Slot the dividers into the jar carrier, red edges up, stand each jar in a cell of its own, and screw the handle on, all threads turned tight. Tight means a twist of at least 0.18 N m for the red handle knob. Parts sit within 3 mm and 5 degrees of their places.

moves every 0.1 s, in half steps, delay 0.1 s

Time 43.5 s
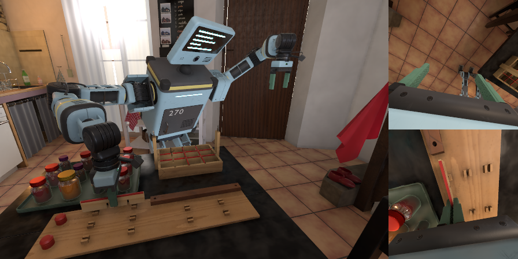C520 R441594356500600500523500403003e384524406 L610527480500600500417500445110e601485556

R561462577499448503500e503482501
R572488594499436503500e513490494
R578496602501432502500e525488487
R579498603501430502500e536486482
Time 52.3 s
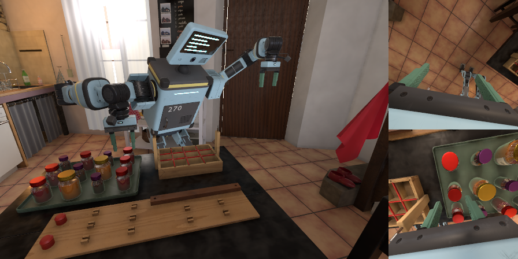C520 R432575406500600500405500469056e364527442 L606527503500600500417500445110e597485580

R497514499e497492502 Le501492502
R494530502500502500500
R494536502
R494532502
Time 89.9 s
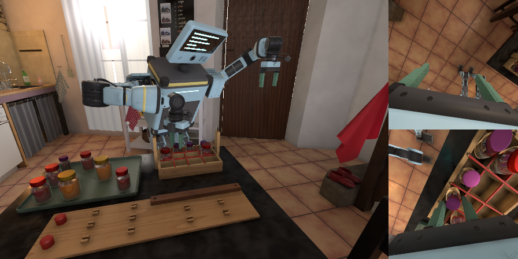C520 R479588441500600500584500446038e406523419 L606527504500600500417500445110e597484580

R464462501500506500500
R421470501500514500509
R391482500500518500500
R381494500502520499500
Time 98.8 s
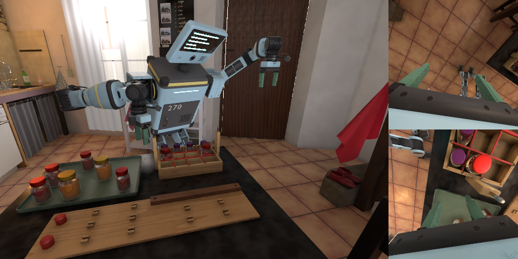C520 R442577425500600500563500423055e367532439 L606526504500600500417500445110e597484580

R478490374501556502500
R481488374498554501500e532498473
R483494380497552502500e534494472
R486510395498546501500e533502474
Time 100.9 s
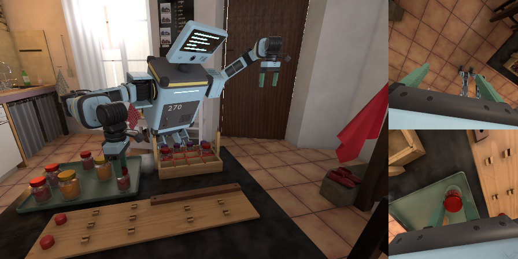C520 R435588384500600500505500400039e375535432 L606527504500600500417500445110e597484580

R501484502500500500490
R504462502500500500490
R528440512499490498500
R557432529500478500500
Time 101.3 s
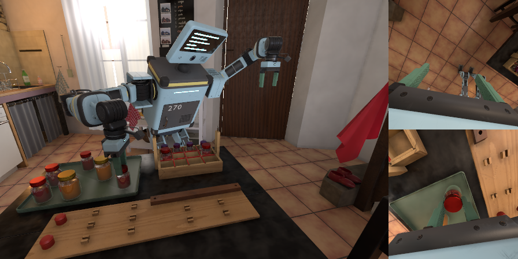C520 R436584385500600500505500400039e375535432 L606527503500600501417500445110e597484580

R581450543500468500500
R595476553500462500500e548492471
R601490559500460500500
R599490563500460500500
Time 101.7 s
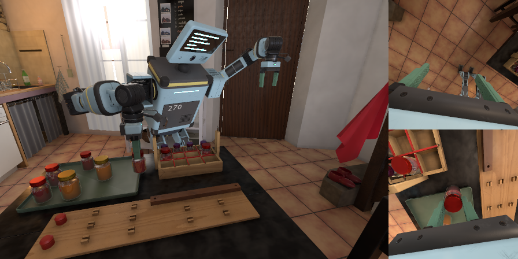C520 R452574394500600500527500404039e383533427 L606527504500600501417500445110e597484580

R594492569502460499500
R592492573502458499500
R590492577502456499500
R588490578500458500500
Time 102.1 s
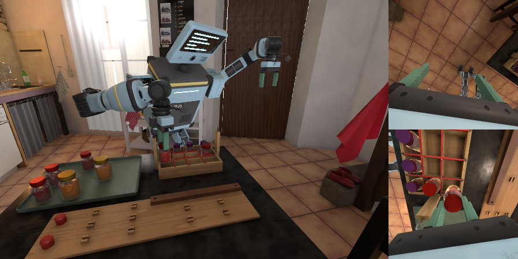C520 R472573409500600500555500417039e398533421 L606527503500600501417500445110e597484580

R586490574500460500500e579492484
R583492574500462500500
R567492561500468500500
R545496540502478499500e549488497
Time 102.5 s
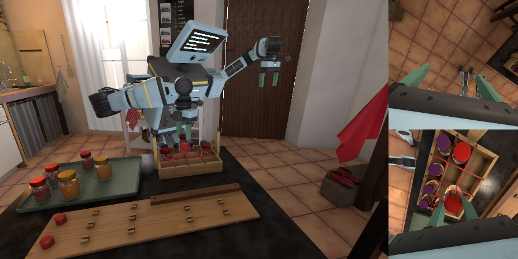C520 R491571426500600499578500438039e416532418 L606526503500600500417500445110e597484580

R524496520502488499500e523486498
R507498507e507492500
hold
hold
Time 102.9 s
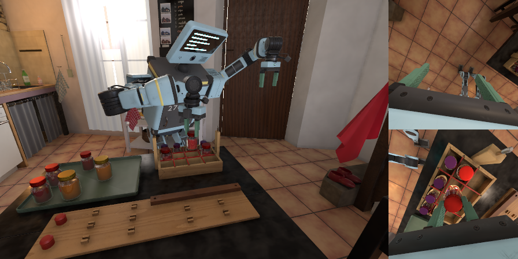C520 R497570431500600500584500446039e423531417 L606526504500600500417500445110e597484580

R500514500
R501530502
R501548502
R500554500
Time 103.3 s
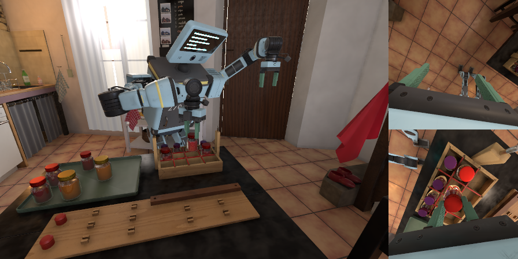C520 R497574432500600500584500446039e423532418 L606527504500600500417500445110e597484580

R499552498
R499542498
R500528500
R498520501
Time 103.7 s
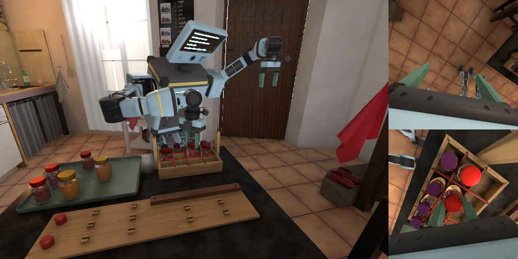C520 R497585431500600500584500446039e422538418 L606527503500600500417500445110e597484580

R500510500
hold
hold
R500500500
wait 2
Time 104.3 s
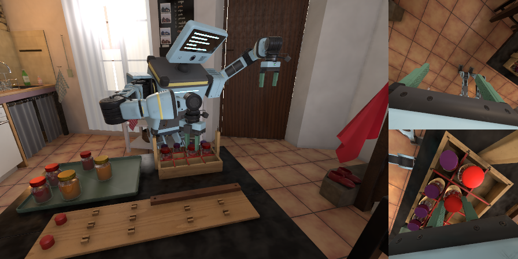C520 R497587432500600500584500446039e422539418 L606527504500600500417500445110e597484580

hold
R500498500
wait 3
R500498500500500500510
R500500500500500500508
hold
R498488501
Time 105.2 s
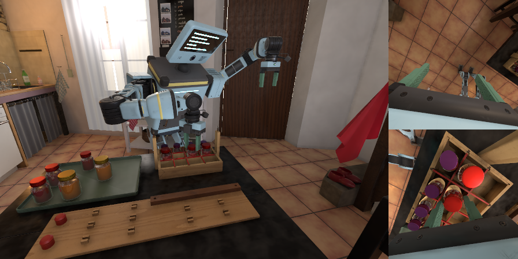C520 R497587432500600500584500446047e422539418 L606527504500600500417500445110e597484580

R496464501
R466458507500508500500
R420470519500520500509
R391486525500528500500
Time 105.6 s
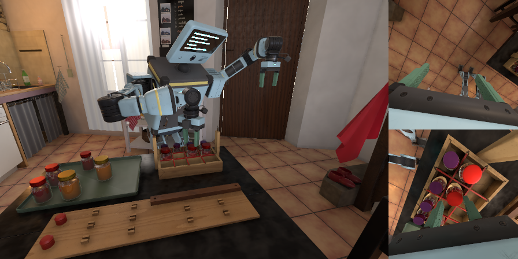C520 R494581432500600500583500444047e419536418 L606527504500600500417500445110e597484580

R377498527500530500500
R374504529500530500500
R372504530501530502500
R374504514501530502500
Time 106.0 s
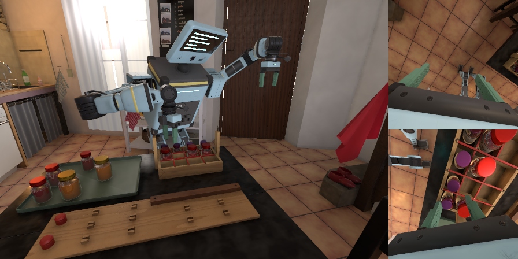C520 R469580438501600499569499428056e393536423 L606527503500600500417500445110e597484580

R372506494501530502500
R375504477503530501500
R374504468503532501500
R376504462500530500500
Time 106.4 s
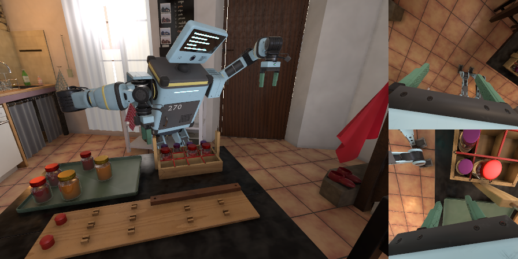C520 R441581437500600500551500414056e364532441 L606527504500600500417500445110e597484580

R375506460498530501500e425476613
R376506462498530501500e447484602
R376504462500530500500
R376504462501530502500
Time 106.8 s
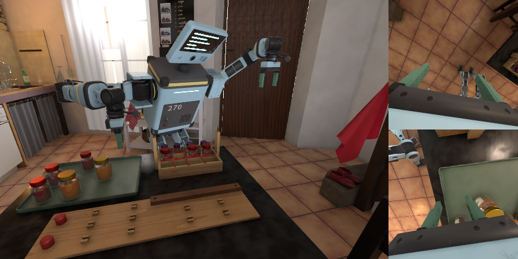C520 R414582428501600500530500405056e347526466 L606527504500600500417500445110e597484580

R379506462501530502500
R401504469498524501500e489496544
R428502477498518501500
R459500487498510501500
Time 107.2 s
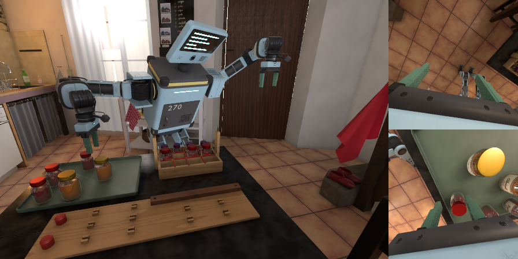C520 R389583420501600500509500400056e342523481 L606527504500600500417500445110e597484580

R482500495
R497500499
hold
hold
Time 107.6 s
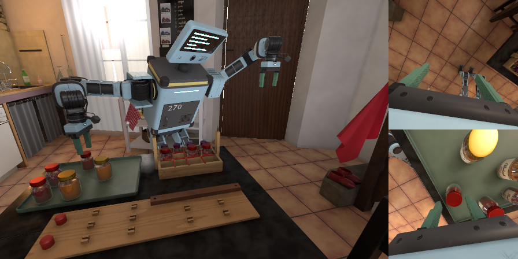C520 R384583418500600499504499400056e341523483 L606527504500600500417500445110e597484580

hold
R502510499
R501522497
R501526497501502502500
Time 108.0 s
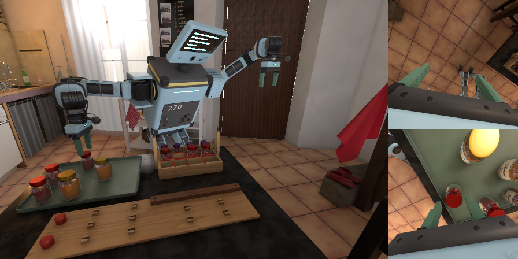C520 R384584418500600500504500400056e342523482 L606527504500600500417500445110e597484580

R499522498503502501460
R499512498502500499460
R500504500500500500460
R500500500498500501461
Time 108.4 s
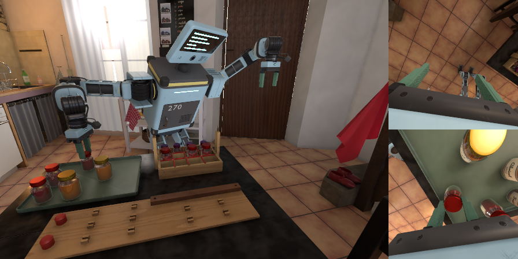C520 R384588418500600501504501400039e342523481 L606527503500600500417500445110e597484580

R500496500
R500474500
R502446499
R512412496e501504494
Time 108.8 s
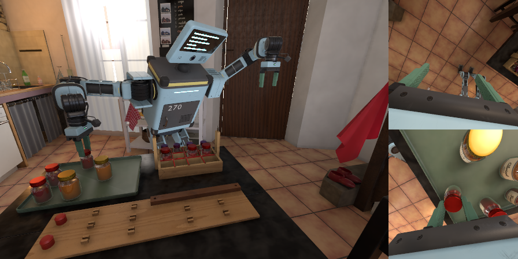C520 R384584418500600500504500400039e342523481 L606527503500600501417500445110e597484580

R525390495502498499500e504510478
R560404488502486499500
R596432480502472499500
R619470478500464500500
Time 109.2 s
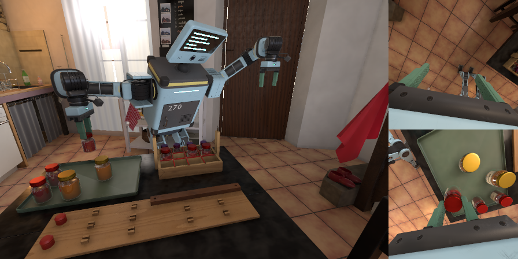C520 R393564416500600500511500401039e343524476 L606526504500600500417500445110e597484580

R625496477500464500500
R628506477500466500500
R627508476499466498500
R629510476499466498500
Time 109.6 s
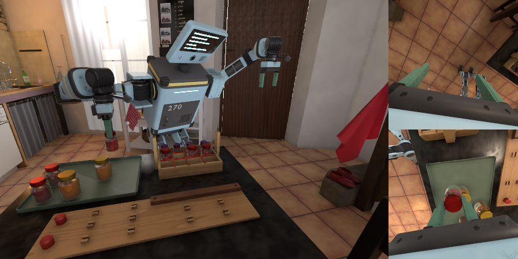C520 R420563411499600500537501407039e355527452 L606527503500600501417500445110e597484580

R631508478500466500500e598520406
R629508479500464500500e604514415
R626508481499464498500e605512430
R626508493499464498500e607510440
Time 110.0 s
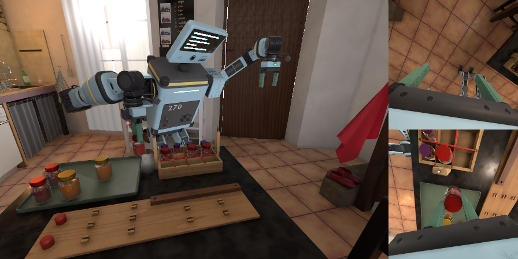C520 R448565407499600501560501420039e376532432 L606527503500600501417500445110e597484580

R628506506499466498500e605494452
R624508521500468500500e600488462
R615508532500470500500e597486472
R583516528499478498500e569488484
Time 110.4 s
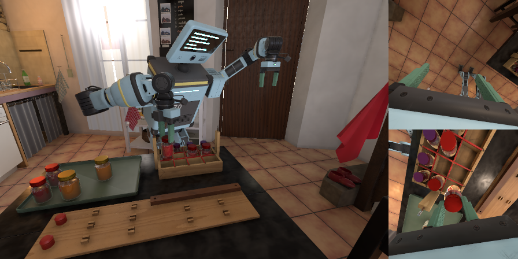C520 R476567409499600501579501438039e400532421 L606527503500600501417500445110e597484580

R547522516499486498500e539494493
R519516506
hold
hold
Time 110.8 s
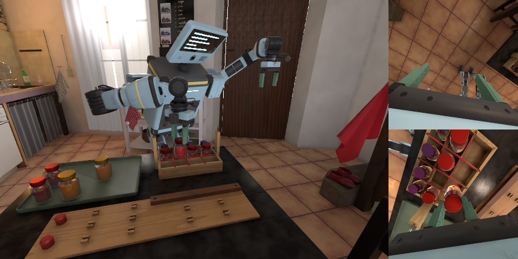C520 R485570413500600500584500446039e410530418 L606527503500600501417500445110e597484580

hold
R500514500
R501532497
R501548497
R500556500
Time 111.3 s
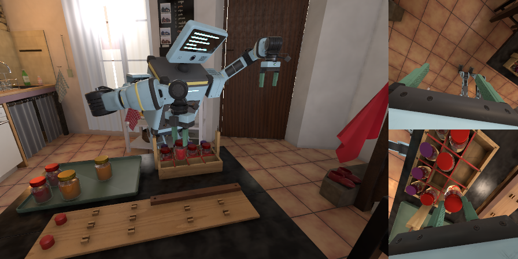C520 R485574413500600500584500446039e410532418 L606527504500600500417500445110e597484580

R498550501500498500500
R498540501
R500528500
R500520500
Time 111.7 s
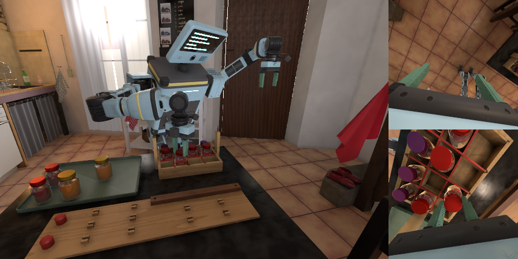C520 R485585412500600500584500446039e409537419 L606527503500600500417500445110e597484580

R500510500
hold
hold
R500500500
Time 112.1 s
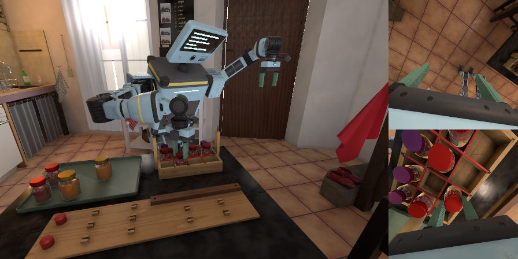C520 R486587413500600500584500446039e409538419 L606526504500600500417500445110e597484580

hold
hold
hold
R500498500
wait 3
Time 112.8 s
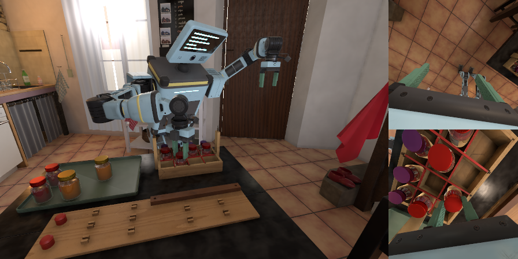C520 R486587412500600500584500446039e409538419 L606527503500600500417500445110e597484580

R500498500500500500510
R500500500500500500508
hold
R499490498
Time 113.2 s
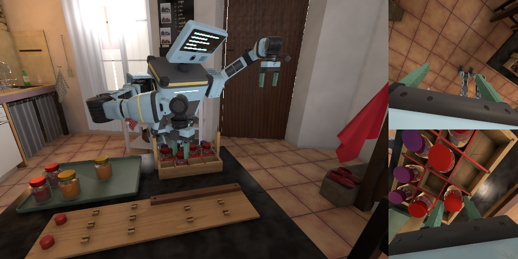C520 R486587412500600500584500446047e409538419 L606527504500600500417500445110e597484580

R494472495
R472462478500508500500
R439466454500518500509
R410482443500526500500
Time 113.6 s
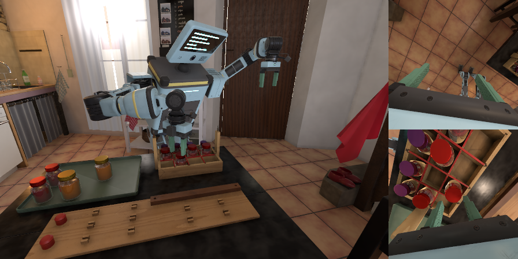C520 R481581409500600500582500443047e407536419 L606527504500600500417500445110e597484580

R395494446500528500500
R388500461500526500500
R385500475500522500500
R382500484500524500500
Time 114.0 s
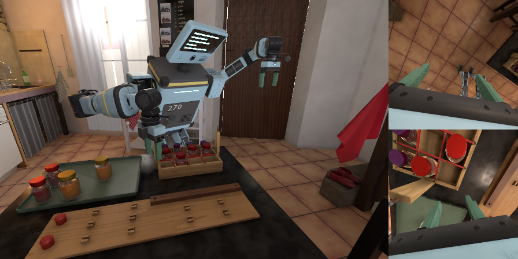C520 R458579398500600500569500427056e389534424 L606527503500600500417500445110e597484580

R380502488500530500500
R378502489501532502500
R381500493501528502500
R379502494500528500500
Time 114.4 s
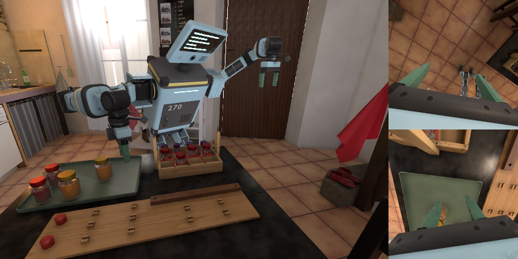C520 R432579395500600500552500414056e370533436 L606527504500600500417500445110e597484580

R379502494500528500500
R379500494500526500500
R379500494498526501500
R379500494499526503500e462488553
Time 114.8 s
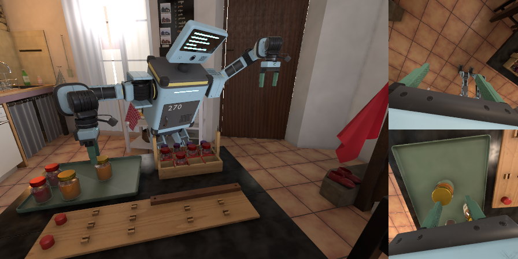C520 R405580394501600500533500406056e356529450 L606527504500600500417500445110e597484580

R379502494501528502500e468496549
R382502494500528500500
R385502495500526500500
R406508497501520502500
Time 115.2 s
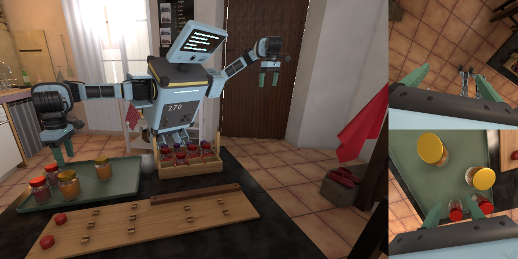C520 R379580392501600500513500401056e349527461 L606526504500600500417500445110e597484580

R442518497498512501500
R473518497498506501500
R490508500
R500502500
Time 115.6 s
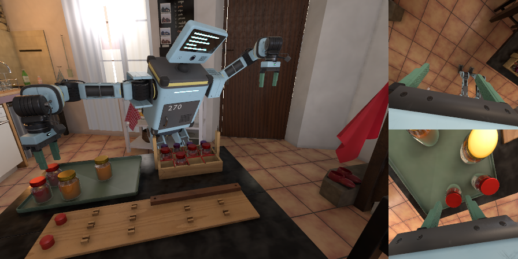C520 R368583391501600500504500400056e347526465 L606527504500600500417500445110e597484580

hold
hold
hold
R500510500
R499518498
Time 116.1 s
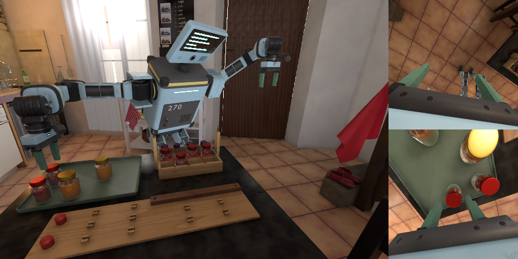C520 R368583391500600500504500400056e347526465 L606527504500600500417500445110e597484580

R499522498
R502522499501500502460
R500512500501500502460
R500504500500500500460
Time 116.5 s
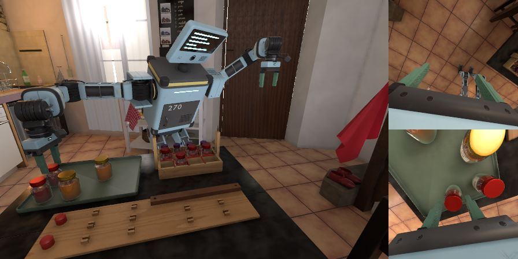C520 R368587391500600500504500400048e348526465 L606527504500600500417500445110e597484580

R500500500499500498490
R500496500500500500490
R502474499500500500490
R509448503
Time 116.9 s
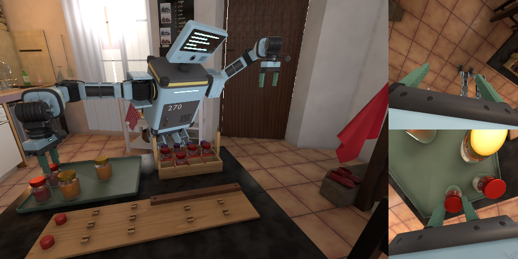C520 R368588391500600501504501400039e347526465 L606527504500600500417500445110e597484580

R533426519500496500500
R558418535500490500500e495500511
R582440552500480500500e495502511
R600468564502472499500e494506512
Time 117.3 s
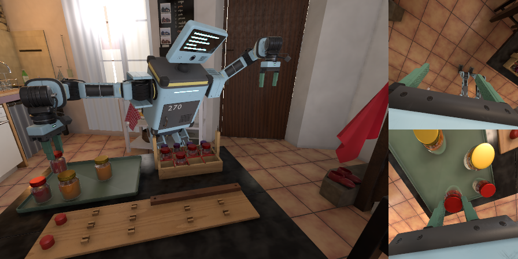C520 R375574395500600500508500400039e347526466 L606527504500600501417500445110e597484580

R608484569502472499500
R609488570502474499500
R609488570502474499500
R611488569502474499500
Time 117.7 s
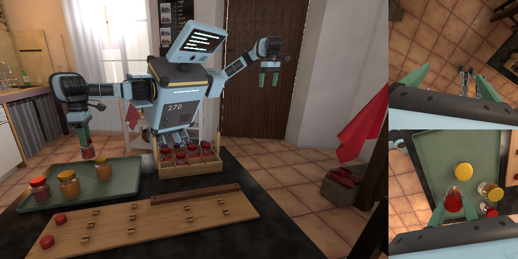C520 R397569410499600500528500404039e347526467 L606527504500600501417500445110e597484580

R612488571502474499500
R611488572502474499500
R609488570502472499500
R611488569502472499500
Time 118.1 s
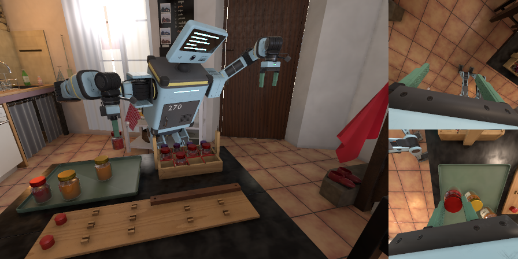C520 R420566426499600500546500411039e352527457 L606527504500600501417500445110e597484580

R616488566502472499500
R618488557502468499500e604502397
R622488532502470499500
R626488503502472499500
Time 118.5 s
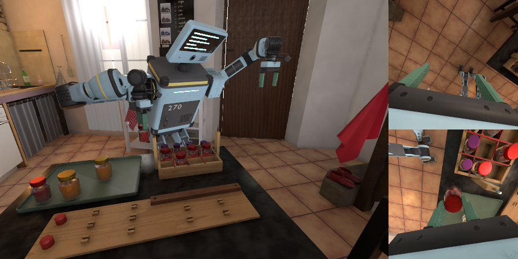C520 R444564440499600500565500424039e370529436 L606527503500600501417500445110e597484580

R624490472502474499500
R613494449500476500500e609484456
R597508443499476498500e584480474
R580522447499478498500
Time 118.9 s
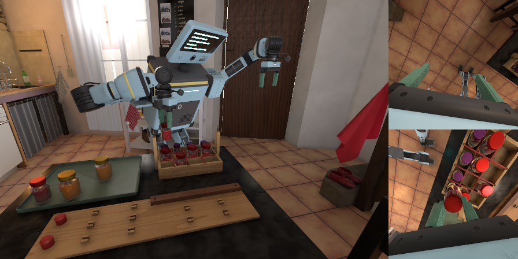C520 R470562435499600501578501438039e398528421 L606527503500600501417500445110e597484580

R548540467499488498500
R520546486
R502530496
R499510498
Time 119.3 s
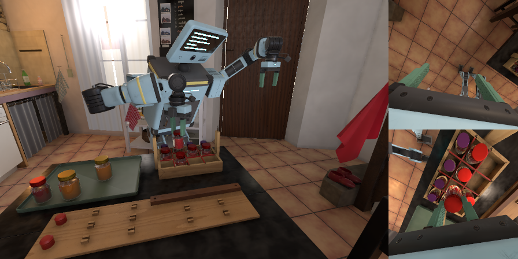C520 R482569428500600501584500446039e407530419 L606527503500600501417500445110e597484580

hold
hold
R498514501
R497532499
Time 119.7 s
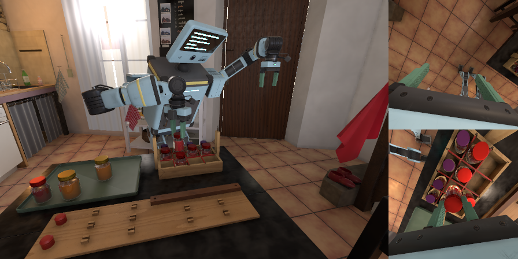C520 R482570428500600500584500446039e407530419 L606527504500600500417500445110e597484580

R497548499
R498556501
R498552501
R500542500
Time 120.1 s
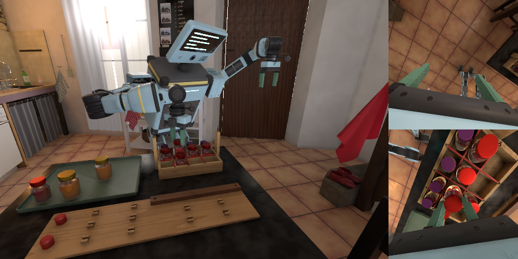C520 R482580428500600501584500446039e406535419 L606527503500600500417500445110e597484580

R500530500
R500520500
hold
hold
